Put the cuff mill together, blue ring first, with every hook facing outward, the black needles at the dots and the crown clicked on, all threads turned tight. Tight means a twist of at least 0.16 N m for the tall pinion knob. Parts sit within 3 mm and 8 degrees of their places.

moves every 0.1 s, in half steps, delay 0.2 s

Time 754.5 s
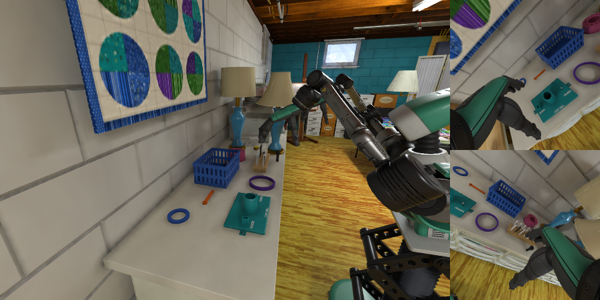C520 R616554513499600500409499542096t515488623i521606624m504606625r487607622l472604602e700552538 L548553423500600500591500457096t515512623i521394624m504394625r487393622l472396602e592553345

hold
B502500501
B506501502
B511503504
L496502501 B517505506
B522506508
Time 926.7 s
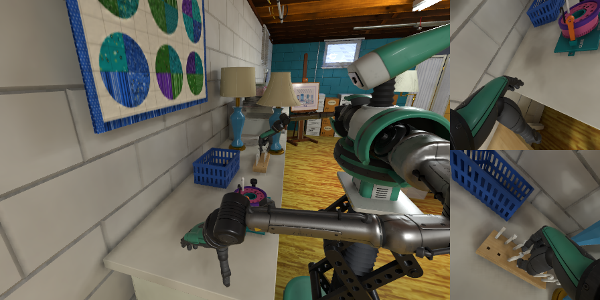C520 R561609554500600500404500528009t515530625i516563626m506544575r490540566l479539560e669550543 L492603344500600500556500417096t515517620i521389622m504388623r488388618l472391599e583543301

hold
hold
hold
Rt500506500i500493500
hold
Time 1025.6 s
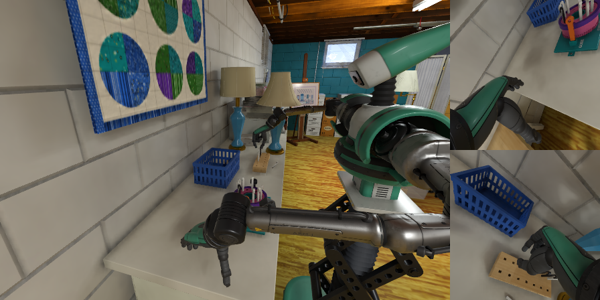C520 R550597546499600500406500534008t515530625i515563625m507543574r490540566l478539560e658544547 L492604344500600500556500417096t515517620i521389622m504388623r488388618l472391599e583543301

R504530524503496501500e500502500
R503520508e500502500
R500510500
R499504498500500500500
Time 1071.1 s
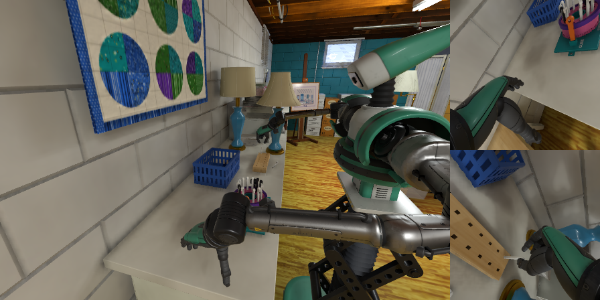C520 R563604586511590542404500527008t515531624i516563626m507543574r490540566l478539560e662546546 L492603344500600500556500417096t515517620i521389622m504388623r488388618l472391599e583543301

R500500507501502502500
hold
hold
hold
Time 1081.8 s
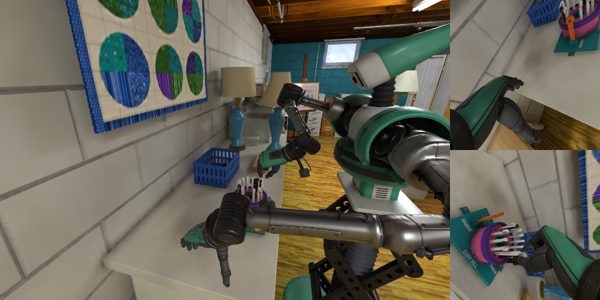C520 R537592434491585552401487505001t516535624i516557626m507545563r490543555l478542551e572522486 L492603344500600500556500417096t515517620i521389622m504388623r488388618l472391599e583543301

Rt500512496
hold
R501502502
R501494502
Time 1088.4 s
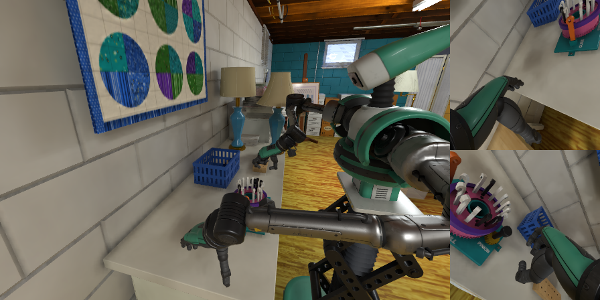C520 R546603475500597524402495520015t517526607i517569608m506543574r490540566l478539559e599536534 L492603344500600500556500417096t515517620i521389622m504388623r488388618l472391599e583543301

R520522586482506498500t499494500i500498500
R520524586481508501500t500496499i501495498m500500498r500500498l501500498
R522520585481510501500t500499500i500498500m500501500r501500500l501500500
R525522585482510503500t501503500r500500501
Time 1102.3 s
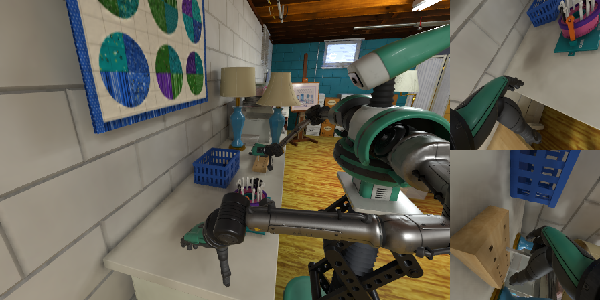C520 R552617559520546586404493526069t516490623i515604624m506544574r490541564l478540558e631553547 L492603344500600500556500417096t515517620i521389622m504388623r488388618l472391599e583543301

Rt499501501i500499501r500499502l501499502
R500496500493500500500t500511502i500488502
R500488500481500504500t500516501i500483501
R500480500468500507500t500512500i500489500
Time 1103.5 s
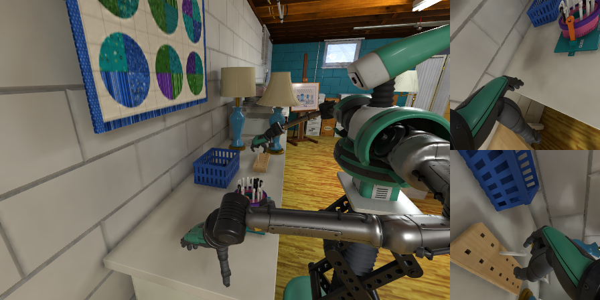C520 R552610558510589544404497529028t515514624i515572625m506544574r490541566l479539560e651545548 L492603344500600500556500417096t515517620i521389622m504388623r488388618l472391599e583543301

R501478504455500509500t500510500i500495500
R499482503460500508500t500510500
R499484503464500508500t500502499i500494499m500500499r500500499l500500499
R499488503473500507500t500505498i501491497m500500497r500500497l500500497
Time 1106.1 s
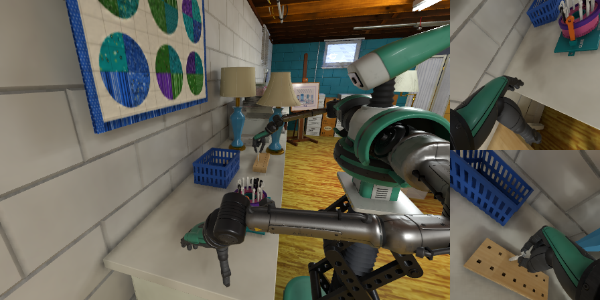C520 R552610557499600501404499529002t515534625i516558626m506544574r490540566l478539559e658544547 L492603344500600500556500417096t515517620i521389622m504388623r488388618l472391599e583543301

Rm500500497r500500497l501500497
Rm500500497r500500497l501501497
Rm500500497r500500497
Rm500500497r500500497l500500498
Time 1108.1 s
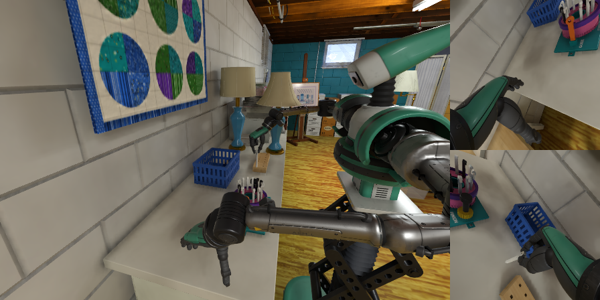C520 R540593509498600501404498472001t515536624i517557626m506545563r490542556l478541551e639542548 L492603344499600500556500417096t515517620i521389622m504388623r488388618l472391599e583543301

R470436368498454501500
R468444366498454501500
R468456362498454501500
R467468357498452501500e386484445
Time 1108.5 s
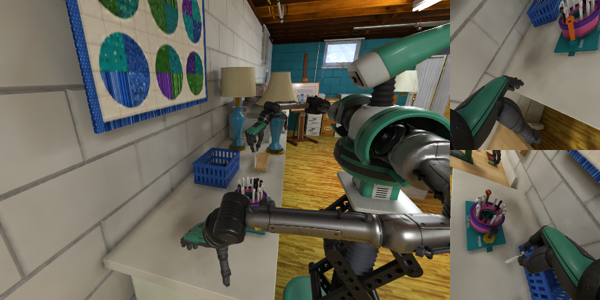C520 R534580480498600500418499442001t515536624i517557626m506545563r490542556l478541551e618538544 L492603344500600500556500417096t515517620i521389622m504388623r488388618l472391599e583543301

R466482356498452501500e386490430
R467492357498452501500e393494419
R469496361498454501500
R473504380498460501500
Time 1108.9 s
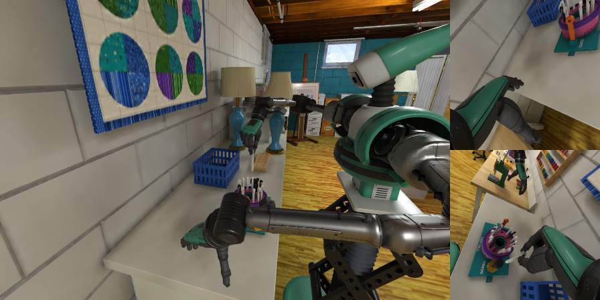C520 R525574447499600499447499415001t515536624i517557626m506545563r490542556l478541551e593535530 L492604344500600500556500417096t515517620i521389622m504388623r488388618l472391599e583543301

R480518407498470501500
R486528441498480501500
R492540471498490501500t503512496r500501500
R496542491498496501500
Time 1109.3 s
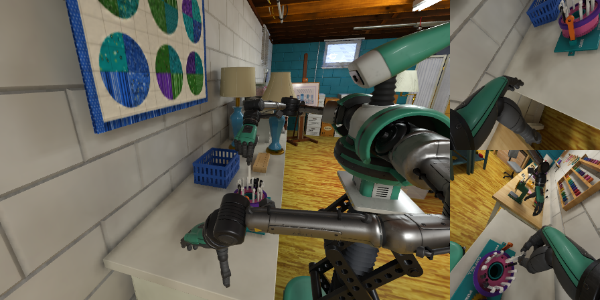C520 R521577426499600499468499405001t515536624i517557626m506545563r490542556l478541551e580538514 L492604344500600500556500417096t515517620i521389622m504388623r488388618l472391599e583543301

R500528500
R501514502e501500504
hold
hold
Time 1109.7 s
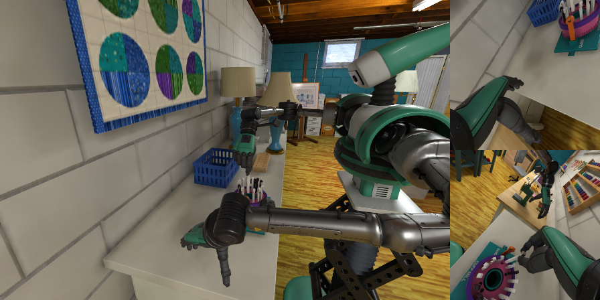C520 R520583425499600498470498405001t516536624i517558626m506545563r490543556l478541551e579541513 L492603344499600500556500417096t515517620i521389622m504388623r488388618l472391599e583543301

hold
hold
hold
hold
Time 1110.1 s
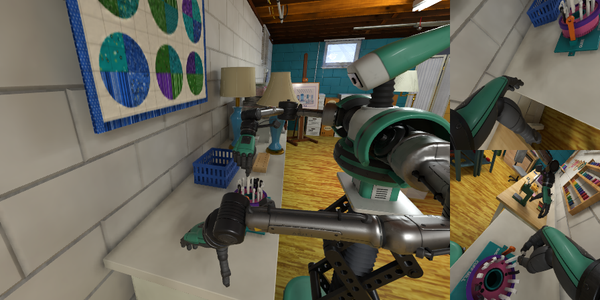C520 R520583425499600498470498405001t516536624i517558626m506545563r490543556l478541551e579541513 L492603344500600500556500417096t515517620i521389622m504388623r488388618l472391599e583543301

R500504500
R501516502497496502500
R504530502495494503500
R504532502495496503500
R503528501498496504500
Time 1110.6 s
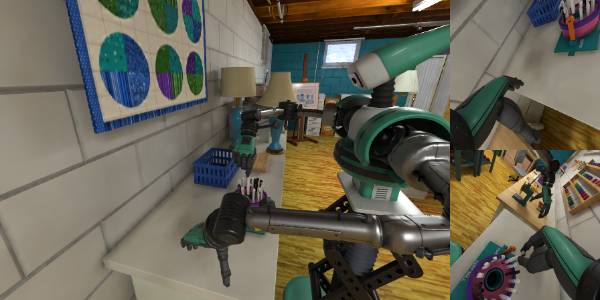C520 R520586425497600496472496404001t516536624i517558626m506545563r490543556l478541551e580544514 L492603344500600500556500417096t515517620i521389622m504388623r488388618l472391599e583543301

R503522501
R500516500
R500512500
R500510500
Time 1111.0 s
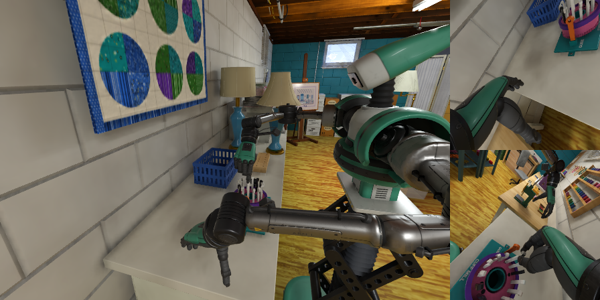C520 R521591425496600495474495404001t516536624i517558626m506545563r490543556l478541551e580547515 L492603344500600500556500417096t515517620i521389622m504388623r488388618l472391599e583543301

R500506500
R500502500t501511496i502487495
hold
hold
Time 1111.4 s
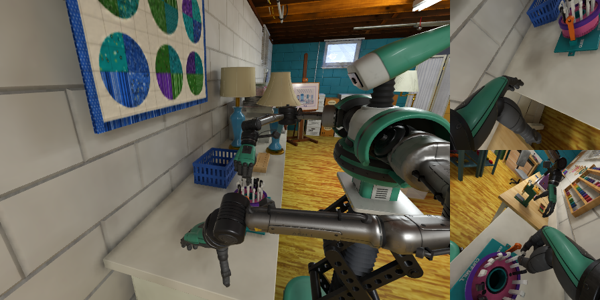C520 R521593425496600495474495404001t516536624i517557626m506545563r490543556l478541551e580547515 L492603344500600500556500417096t515517620i521389622m504388623r488388618l472391599e583543301

R501514502
R501530502
R500538500
R500536500e501510497
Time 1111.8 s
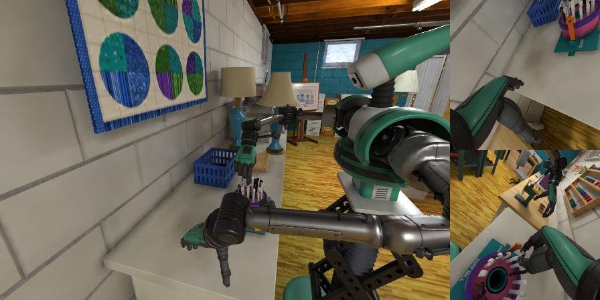C520 R521595425496600496474495404001t516535624i517557625m506545563r490543556l478541551e580549515 L492603344500600500556500417096t515517620i521389622m504388623r488388618l472391599e583543301

R500528500
R500516500
hold
hold
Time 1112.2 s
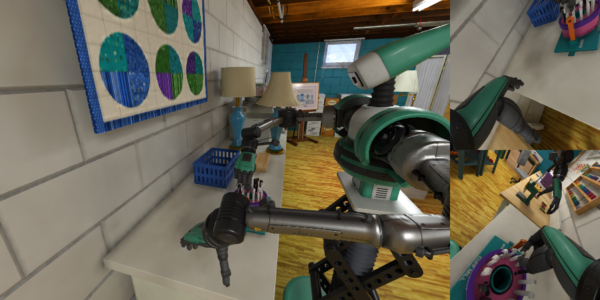C520 R521602425496600495474495404001t516535624i517557626m506545563r490543556l478541551e580551514 L492603344500600500556500417096t515517620i521389622m504388623r488388618l472391599e583543301

hold
Rt500506498i500494498
R501498502t499500500i500499500
Rt500499500i500501500
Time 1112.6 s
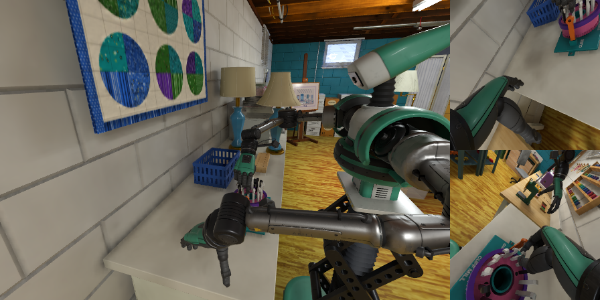C520 R521602425496600495474495404001t516535624i517557626m506545563r490543556l478541551e580551514 L492603344500600500556500417096t515517620i521389622m504388623r488388618l472391599e583543301

R500494500t500498500i500501500
R500476500t500498500i500502500
R501454502500502500500t500497500i500502500
R506444508500510500500t500492500i500509499m500498503r500498503l500500502
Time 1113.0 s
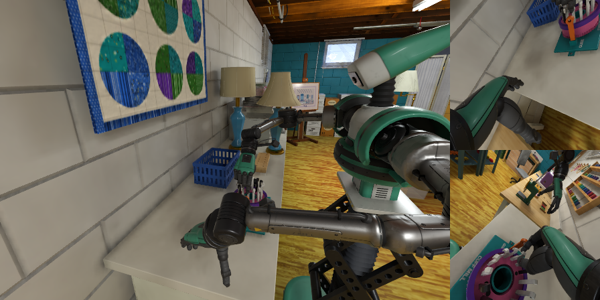C520 R521599425496600496474495404005t516532624i517560626m506545563r490543556l478541551e580550514 L492603344500600500556500417096t515517620i521389622m504388623r488388618l472391599e583543301

R513444518500520500500t500487500i499514499m500498505r500499503l500499503
R523456537501538497500t500483500i499518500m500499508r500498507l501498506
R532466551501552497500i499513500r500499505l500499504e542450554
R539470560501564497500t499493500m500501505r500500504
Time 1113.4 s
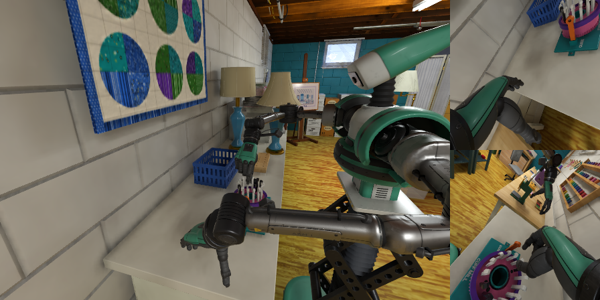C520 R524589431496600497454495411028t516517624i516576625m506543570r490541562l479540555e584544520 L492604344500600500556500417096t515517620i521389622m504388623r488388618l472391599e583543301

R542470564502568496500m500500503r500500502l500500502
R539468560502566496500m500500502r500500502
R535474554502560496500
R524480542501546497500r500499501l501500501
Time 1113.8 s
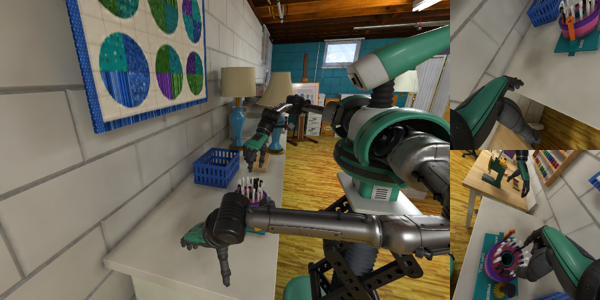C520 R532583442496600499422496437034t515513624i515580625m506543574r490541565l478540558e595534531 L492603344500600500556500417096t515517620i521389622m504388623r488388618l472391599e583543301

R515486529502532499500
R510492518502520499500l500500501
R506496508501510497500
R502498503501504497500
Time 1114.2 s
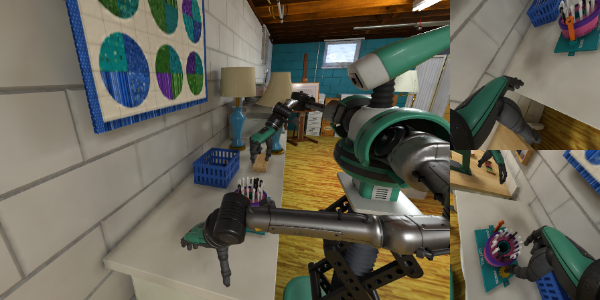C520 R536580449496600500409496459034t515513624i515580625m506543574r490540566l479539559e600532534 L492603344500600500556500417096t515517620i521389622m504388623r488388618l472391599e583543301

hold
R500500500
hold
hold
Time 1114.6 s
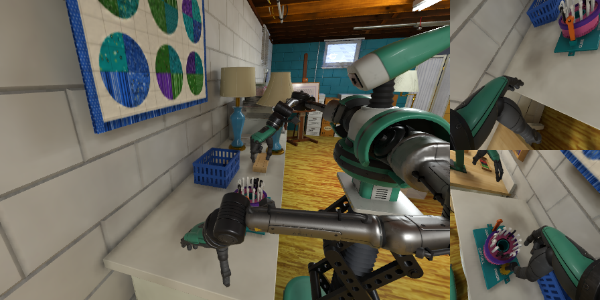C520 R536580449497600500408497461034t515513624i515580625m506543574r490540566l478539559e600532534 L492603344500600500556500417096t515517620i521389622m504388623r488388618l472391599e583543301

hold
hold
hold
hold
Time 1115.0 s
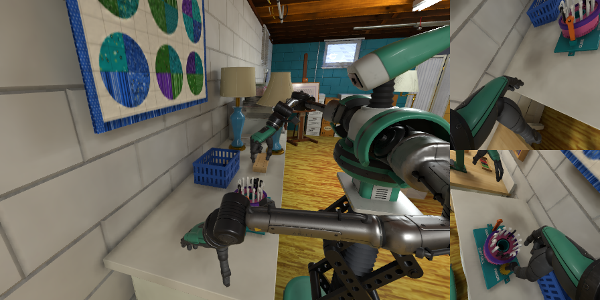C520 R536580449497600500408497461034t515513624i515580625m506543574r490540566l478539559e600532534 L492603344500600500556500417096t515517620i521389622m504388623r488388618l472391599e583543301

hold
hold
hold
hold
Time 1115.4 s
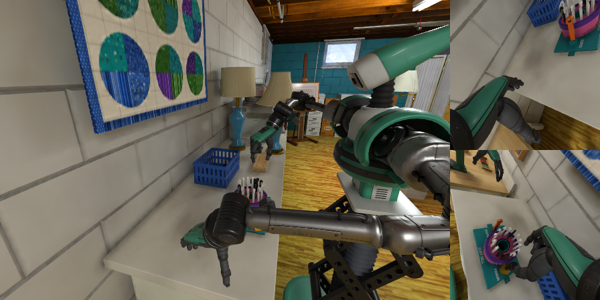C520 R536580449497600500408497461034t515513624i515580625m506543574r490540566l478539559e600532534 L492603344500600500556500417096t515517620i521389622m504388623r488388618l472391599e583543301

done
